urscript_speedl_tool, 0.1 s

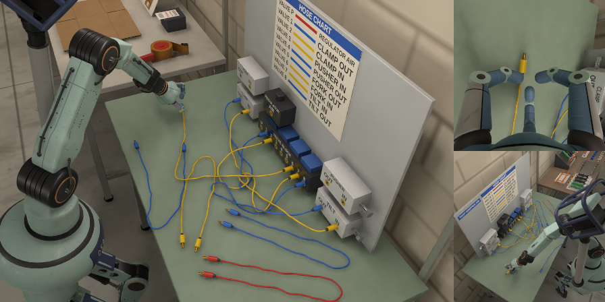R -189 1052 1363, 35 80 48, 94 -30 -19, 22, tips 0 -19 133, 16 9 132, -16 10 132. Base. Camera 1105, 0 70 72, 100 0 0

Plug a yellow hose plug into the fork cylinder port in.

speedl(in_tool([-0.010, -0.009, 0.080, 0.03, -0.10, -0.02]), a=5)
rq_move(216)
set_thumb([0.000, 0.000, 0.000])
set_index([0.000, 0.000, 0.000])
set_middle([0.000, 0.000, 0.000])
set_base([0.000, 0.000, 0.00])
